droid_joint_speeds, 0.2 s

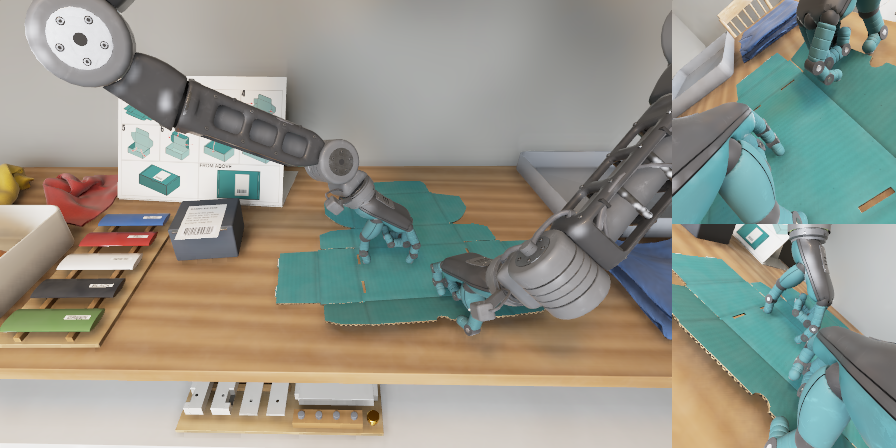R joints -31 22 -94 68 -85 -76 125, -153 -66 18, 14 4 -99, 96 24 14, 28, tips 16 18 106, 16 78 108, 6 44 74, -10 40 66. L joints -21 32 -68 97 13 -27 -34, -10 4 16, 0 0 -100, 5 100 0, 44, tips 13 -6 123, 16 -87 124, 6 -44 75, -10 -40 66. Torso joints 590. Base. Camera -566 145 471, 83 -6 -55, -8 -100 -1

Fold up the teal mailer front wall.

[0.00, 0.04, 0.01, 0.09, 0.01, 0.00, -0.06, 0.86, 0.001, -0.007, 0.002, 0.000, 0.000, 0.000, 0.000, 0.000, 0.000, 0.000, 0.000, 0.000, 0.00, 0.00, 0.00, 0.00, 0.00, 0.00, 0.00, 0.70, 0.000, 0.000, 0.000, 0.000, 0.000, 0.000, 0.000, 0.000, 0.000, 0.000, 0.000, 0.000, 0.000, 0.000, 0.000, 0.00]
